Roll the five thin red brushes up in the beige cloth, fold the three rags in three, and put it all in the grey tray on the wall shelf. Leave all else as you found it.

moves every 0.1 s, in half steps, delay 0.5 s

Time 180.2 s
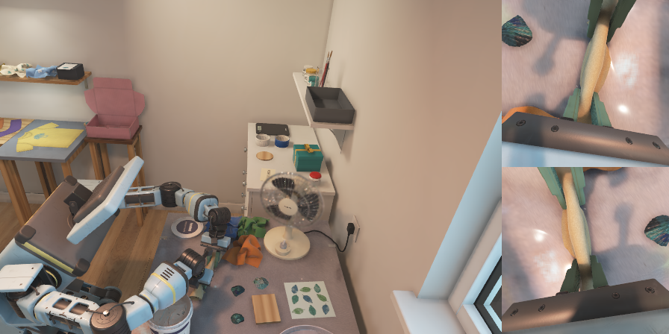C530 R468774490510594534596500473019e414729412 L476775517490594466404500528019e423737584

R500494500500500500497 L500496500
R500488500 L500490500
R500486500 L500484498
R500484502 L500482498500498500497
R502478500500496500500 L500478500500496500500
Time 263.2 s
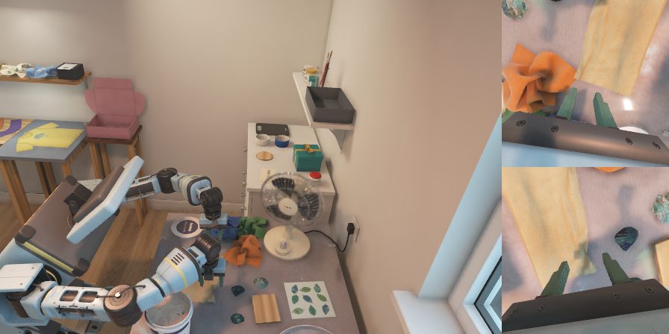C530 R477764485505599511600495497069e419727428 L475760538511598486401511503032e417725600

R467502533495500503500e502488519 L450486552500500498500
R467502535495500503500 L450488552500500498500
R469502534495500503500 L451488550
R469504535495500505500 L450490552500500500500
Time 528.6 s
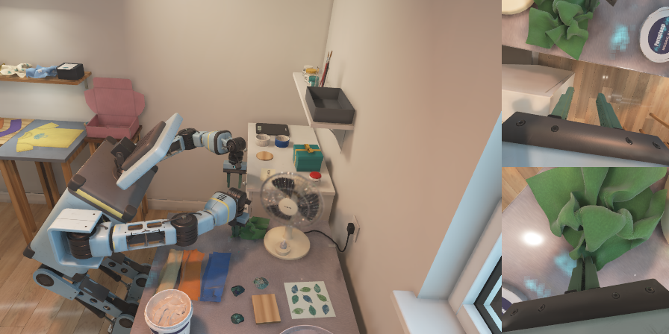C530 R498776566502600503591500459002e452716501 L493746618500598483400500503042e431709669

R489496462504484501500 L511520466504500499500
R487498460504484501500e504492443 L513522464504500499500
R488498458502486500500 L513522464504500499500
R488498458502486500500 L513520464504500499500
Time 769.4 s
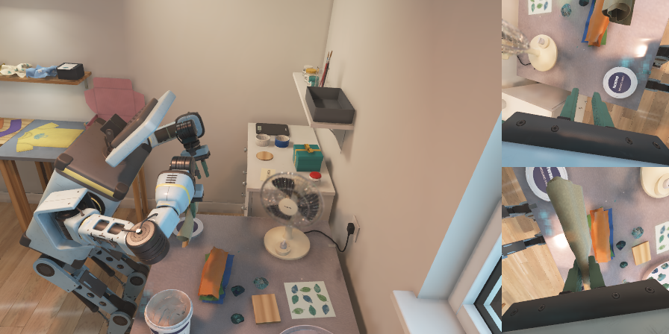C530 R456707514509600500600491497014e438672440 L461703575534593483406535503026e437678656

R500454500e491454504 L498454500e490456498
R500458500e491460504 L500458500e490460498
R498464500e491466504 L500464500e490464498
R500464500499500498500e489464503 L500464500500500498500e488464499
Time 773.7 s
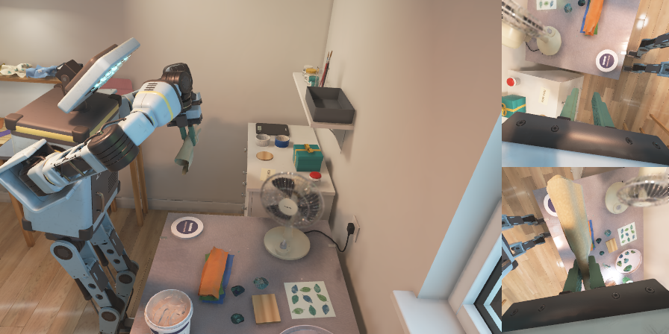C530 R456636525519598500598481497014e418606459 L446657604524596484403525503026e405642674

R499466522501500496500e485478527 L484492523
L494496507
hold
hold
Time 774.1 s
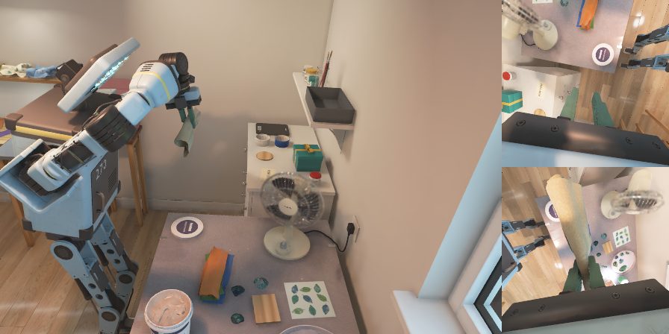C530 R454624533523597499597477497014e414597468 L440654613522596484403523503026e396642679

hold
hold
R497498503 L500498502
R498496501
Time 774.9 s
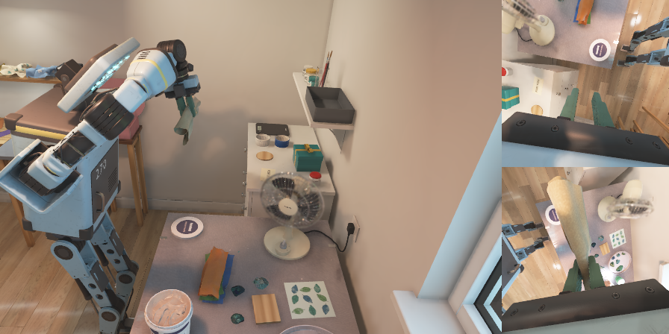C530 R454618537525597499597475497014e412594472 L437653617520597484402521503026e394642681

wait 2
B500502500
B500506500
B500510500
R499500506 B500513500
B500516500
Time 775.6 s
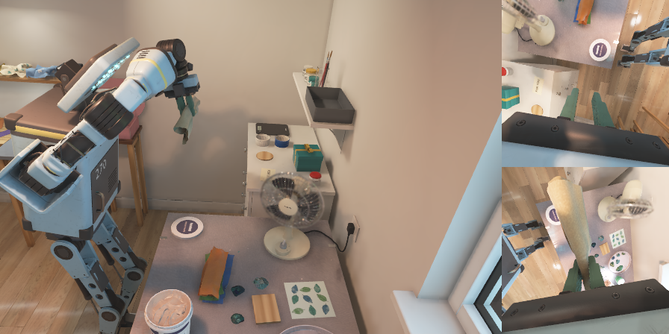C530 R454618537525597499597475497014e412594472 L438653617520597484402521503026e394642681

R500500502 B500519500
B500521500
B500524501
B500527501
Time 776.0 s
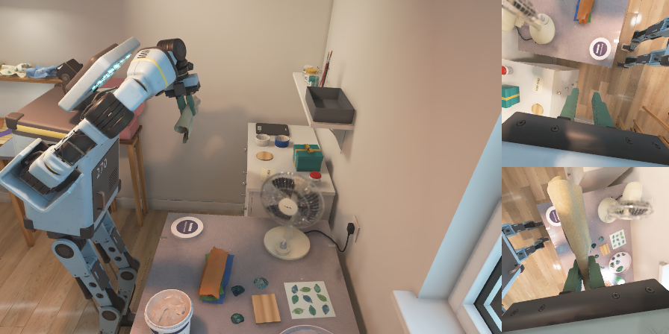C530 R454618541525597499597475497014e412594476 L438653621520597484402521503026e394642684

B500529500
B500531500
B500533500
B500535500
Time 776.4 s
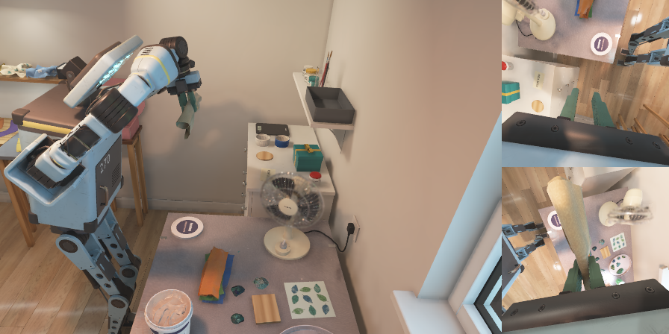C530 R454618550525597499597475497014e412594485 L438653629521597484402521503026e394642693

B500536500
B500537501
B500538501
B500539501
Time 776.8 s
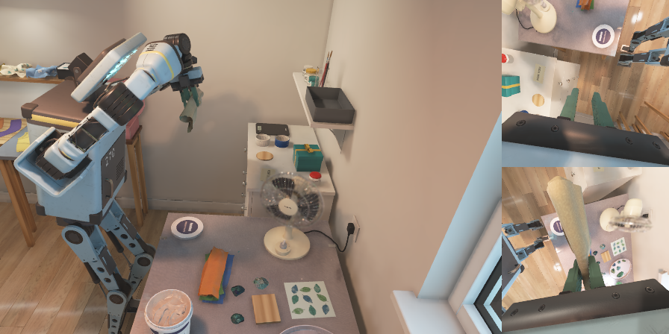C530 R455618563525597499597475497014e413594498 L438653643521597484402521503026e394642707

B500540500
B500540500
B500540500
B500540501
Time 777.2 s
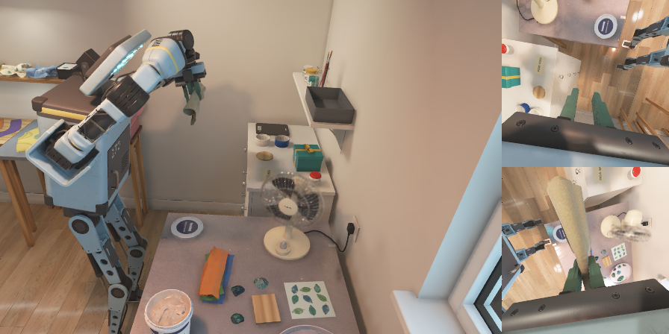C530 R455618579525597499597475497014e413594514 L439653659521597484402521503026e395642723

B500539501
B500538500
B500537500
B500535500
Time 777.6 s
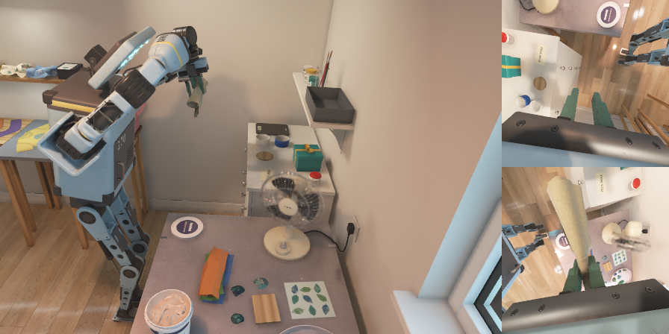C530 R456618597525597499597475497014e414594531 L439653676521597484402521503026e395642740

B500534501
B499532501
B500530500
B500528500
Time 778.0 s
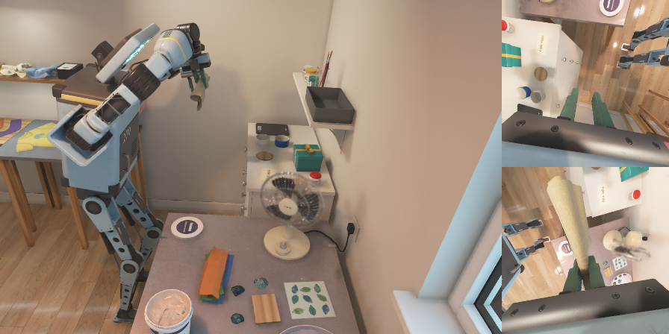C530 R456618613525597499597475497014e414594548 L439653693521597484402521503026e395642756

B500525500
B500523500
B500520500
B500517500
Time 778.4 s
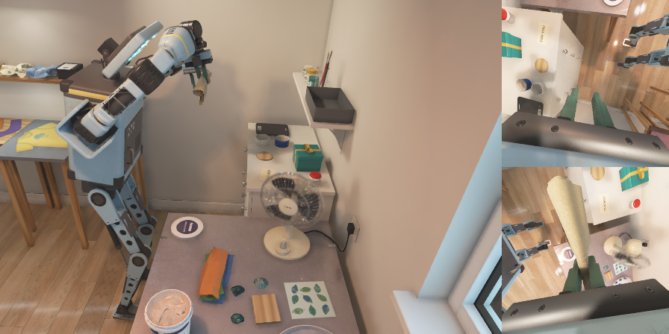C530 R456618628525597499597475497014e415594562 L439653707521597484402521503026e395642770

B500514500
B500511500
B500508501
B500505501
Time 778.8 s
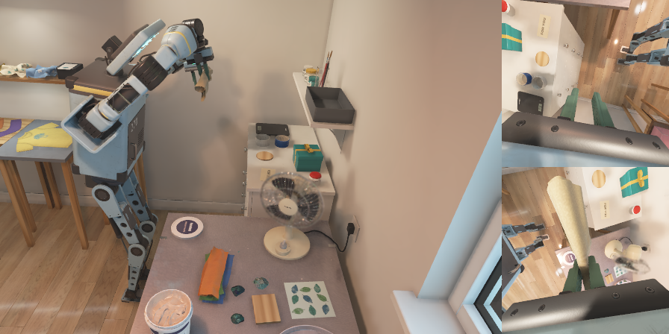C530 R457618638525597499597475497014e415594572 L440653717521597484402521503026e395642781

hold
hold
B501501499
B503503499
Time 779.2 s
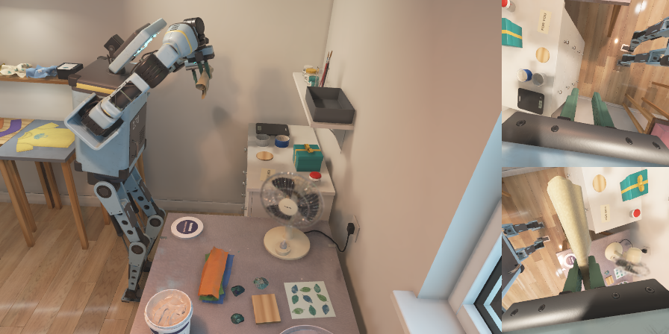C530 R457618643525597499597475497014e415594577 L440653722521597484402521503026e395642786

B504505500
B504506500
B505507500
B506508500
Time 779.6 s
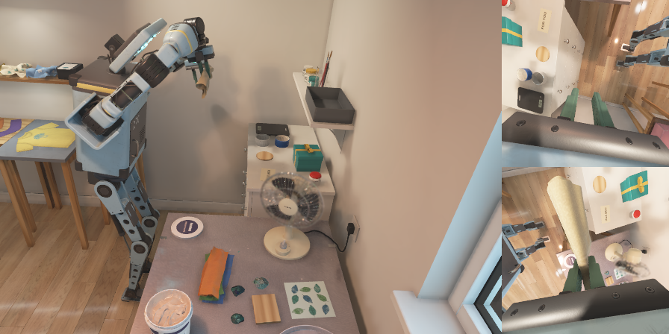C530 R457618643525597499597475497014e415594578 L440652723521597484402521503026e396642786

B506508500
B506508500
B506508500
B506508500
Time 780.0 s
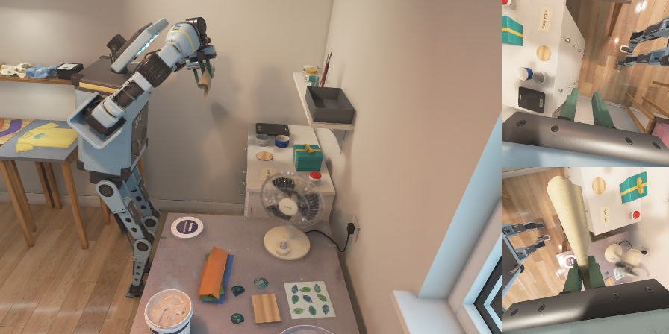C530 R459618646525597499597475497014e417594580 L442653725521597484402521503026e398642789

B506508500
B506508500
B505507500
B504506500
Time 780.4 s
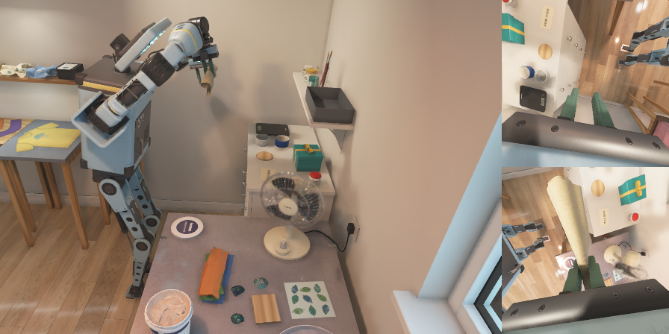C530 R461618649525597499597475497014e420594584 L445653729521597484402521503026e400642792

B504505500
B503504500
B502503500
hold
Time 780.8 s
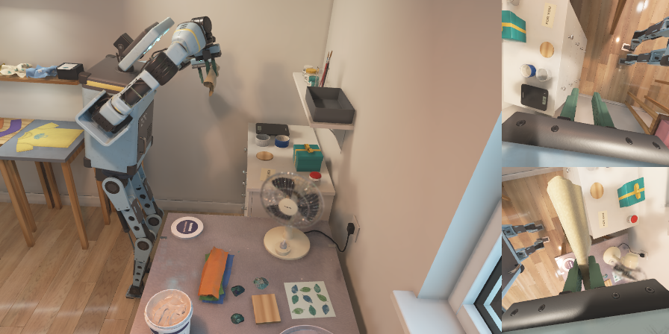C530 R464618652525597499597475497014e422594587 L447653732521597484402521503026e403642795

hold
B501501500
B502502500
B503504500
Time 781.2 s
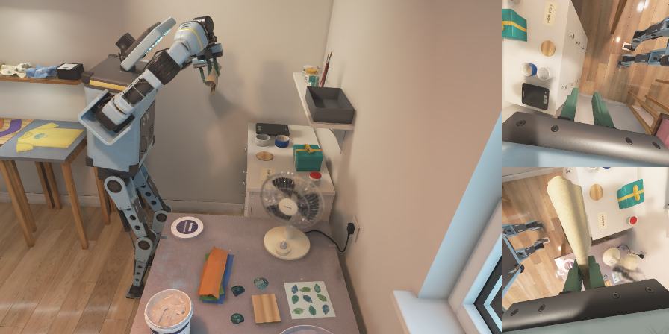C530 R465618654525597499597475497014e424594589 L449653734521597484402521503026e404642797

B504505500
B505506500
B505506500
B505507500
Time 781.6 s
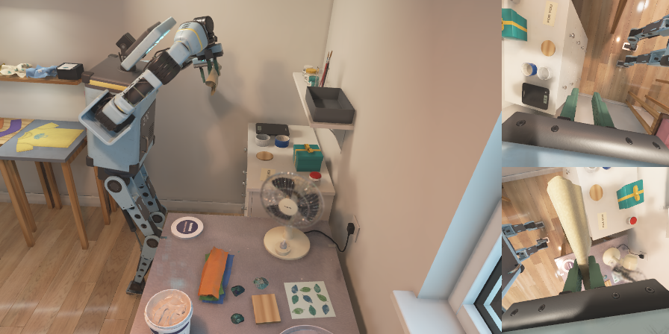C530 R465618654525597499597475497014e424594589 L449652734521597484402521503026e405642797

B506508500
B506509499
B506508499
B506508500
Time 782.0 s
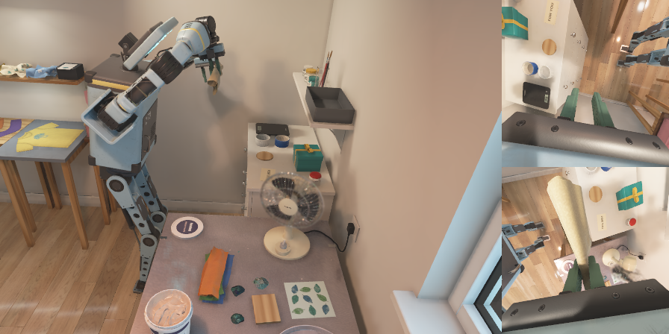C530 R468618657525597499597475497014e426594591 L451653736521597484402521503026e407642800

B506508500
B506507500
B505506500
B504506500
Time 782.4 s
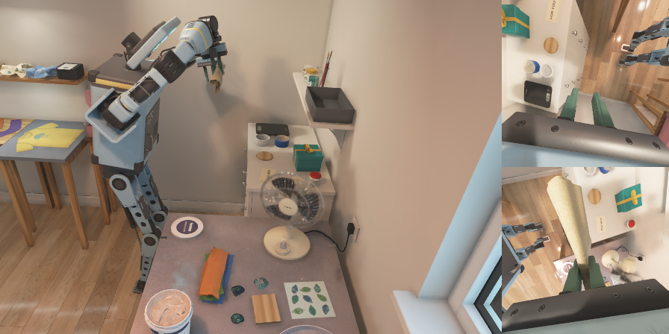C530 R470618660525597499597475497014e429594595 L454653740521597484402521503026e409642803

B503505500
B503504500
hold
hold
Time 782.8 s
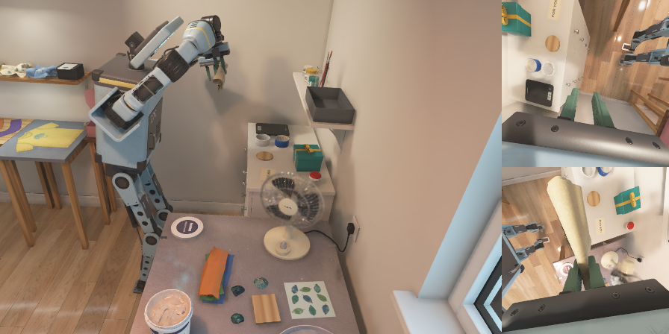C530 R473618663525597499597475497014e431594598 L456653743521597484402521503026e412642806

B501501500
B503503500
B504505500
B505507500
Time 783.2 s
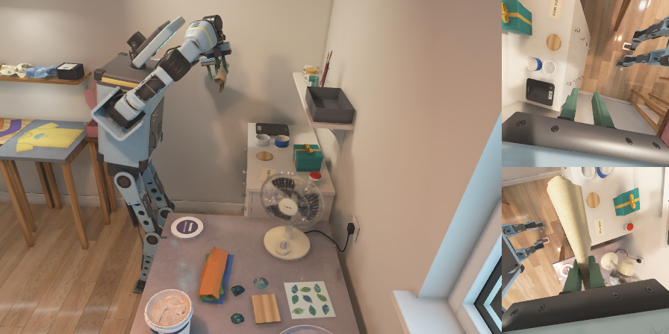C530 R474618665525597499597475497014e432594600 L457653745521597484402521503026e413642808

B505507500
B505506500
B503504500
B502502500
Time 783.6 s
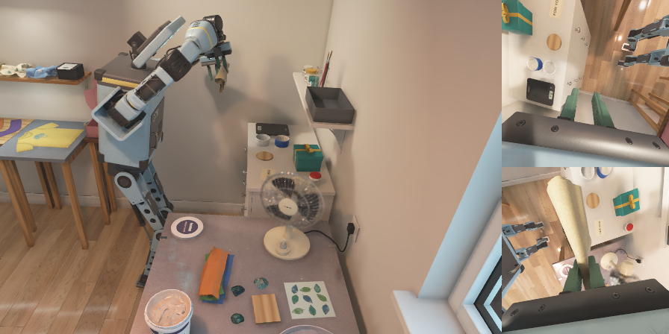C530 R475618666525597499597475497014e433594601 L458652745521597484402521503026e414642809

B508500500
B521500500
B537500500
B550500500
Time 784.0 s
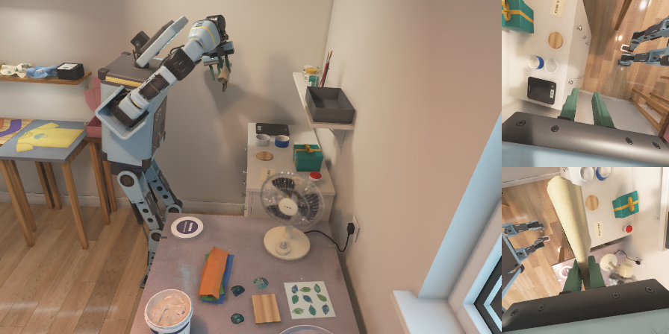C530 R477618669525597499597475497014e435594603 L461653748521597484402521503026e416642811

B557500500
B559500501
R496496501500500500500 B555500501
B547500500
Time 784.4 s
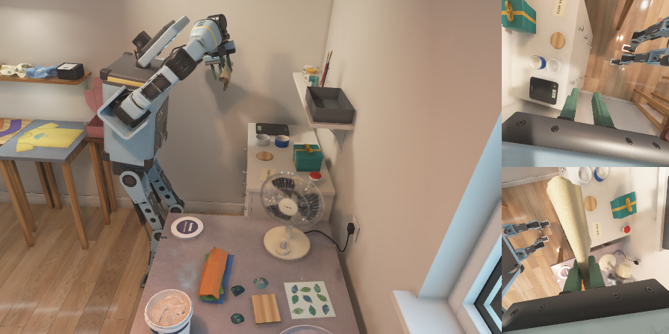C530 R483617668526597499597474497014e443594603 L467652748521596484403522503026e424642811

B536500500
R494500499 B521500500
hold
hold
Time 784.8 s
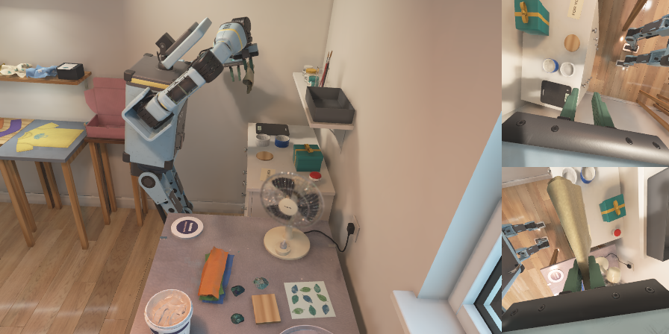C530 R510618668524597499597476497014e468594603 L494653747521597484402521503026e449642811

hold
hold
hold
hold
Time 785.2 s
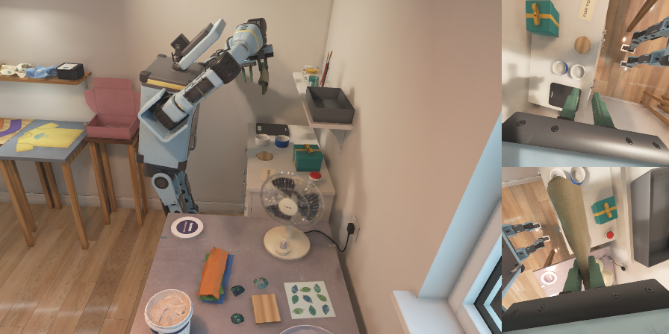C530 R522619667524597499597476497014e479594602 L505653747520597484402521503026e459642810

hold
hold
hold
hold
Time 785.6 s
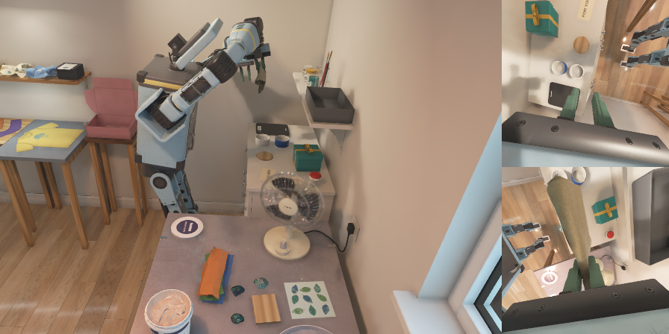C530 R520618667524597499597476497014e478594602 L503653747521597484402521503026e459642811

hold
hold
R498498500
hold
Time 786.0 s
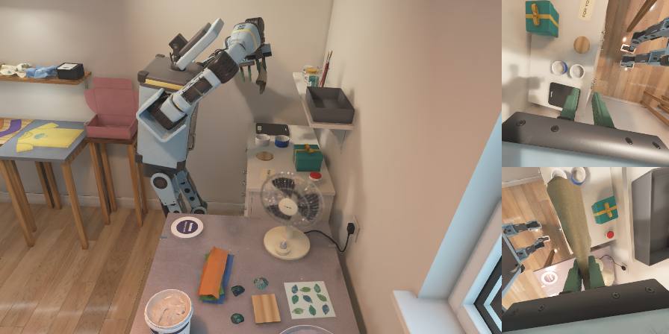C530 R519618667525597499597475497014e478594602 L503652747521597484402521503026e459642811

hold
hold
hold
hold
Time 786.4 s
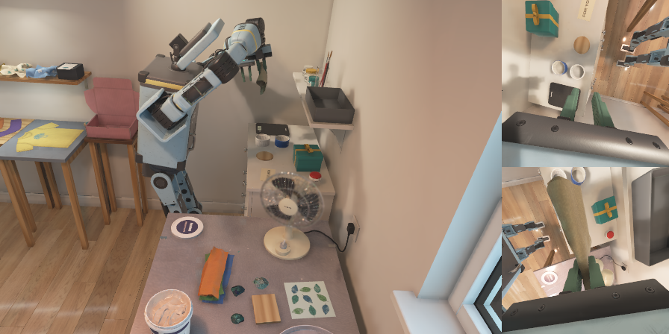C530 R520618667524597499597476497014e478594602 L503653747521597484402521503026e459642811

hold
hold
R526498502 L513530481499500496500
R552496505500502498500 L524560463499502494500
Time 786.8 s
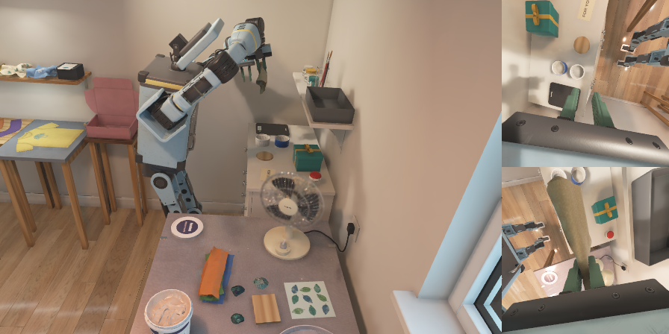C530 R520618667524597499597476497014e478594602 L503653747521597484402521503026e459642811

R563498505 L530572454500502492500
R561496505499502498500 L528566453498502491500
R554496505499500496500 L522562452498500491500
R548496506 L520556453500500492500
R544496505 L518550453499500494500
R544498505 L518546453499500494500
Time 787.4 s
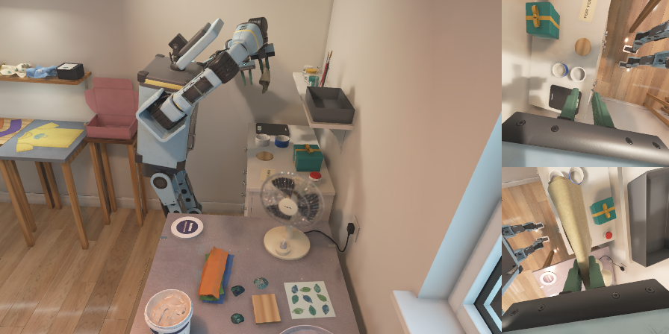C530 R527617668525597499597475496014e480596607 L506661742523596484403524503026e461645809

R544498505499500498500 L518546453499500494500
R540496506 L517544457499500494500
R524496504 L509526473
R508498502500500498500
